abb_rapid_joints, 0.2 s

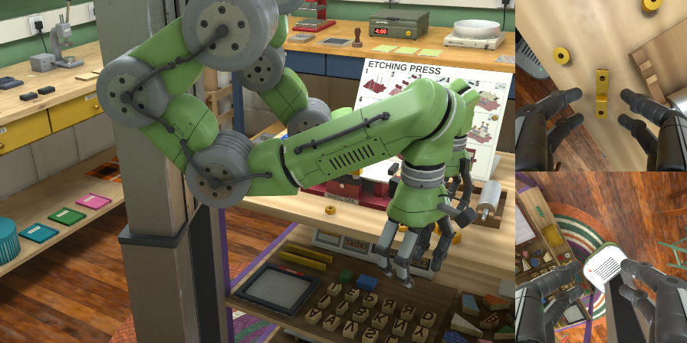R joints -1 -57 87 86 114 154 -113, 346 -192 195, 0 0 -100, -65 -76 0, 48, tips 18 -32 146, 18 32 147, -18 32 146, -18 -32 147. L joints 6 -16 41 81 130 135 -15, 438 233 71, 0 0 -100, 75 66 0, 46, tips 19 31 146, 18 -31 146, -18 -31 146, -18 31 147. Torso joints 820. Base. Camera 278 -943 715, -20 88 -43, 98 20 -4
T_ROB_R: MoveAbsJ [-1.4,-57.3,86.7,85.8,114.4,154.2,-113.4], vmax, fine, tool0;
T_ROB_R: g_MoveTo 47.6;
T_ROB_R: Set_thumb [18.3,-31.7,146.4];
T_ROB_R: Set_index [18.4,31.9,146.6];
T_ROB_R: Set_middle [-18.4,31.9,146.5];
T_ROB_R: Set_ring [-18.4,-32.0,146.7];
T_ROB_L: MoveAbsJ [5.9,-16.5,41.5,81.4,129.7,135.3,-14.8], vmax, fine, tool0;
T_ROB_L: g_MoveTo 46.0;
T_ROB_L: Set_thumb [18.6,30.7,146.3];
T_ROB_L: Set_index [18.4,-31.3,146.5];
T_ROB_L: Set_middle [-18.4,-30.6,146.5];
T_ROB_L: Set_ring [-18.4,31.0,146.7];
Set_torso [819.9];
Set_base [0.0,0.0,0.0];

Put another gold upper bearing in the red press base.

T_ROB_R: MoveAbsJ [-1.5,-57.2,86.7,85.6,114.4,154.3,-113.4], vmax, fine, tool0;
T_ROB_R: g_MoveTo 48.1;
T_ROB_R: Set_thumb [18.3,-32.2,146.3];
T_ROB_R: Set_index [18.4,32.0,146.5];
T_ROB_R: Set_middle [-18.4,31.9,146.4];
T_ROB_R: Set_ring [-18.4,-31.9,146.6];
T_ROB_L: MoveAbsJ [5.7,-15.5,39.8,81.0,131.0,133.4,-13.3], vmax, fine, tool0;
T_ROB_L: g_MoveTo 46.1;
T_ROB_L: Set_thumb [18.6,30.8,146.3];
T_ROB_L: Set_index [18.4,-31.4,146.4];
T_ROB_L: Set_middle [-18.4,-30.5,146.4];
T_ROB_L: Set_ring [-18.4,30.6,146.6];
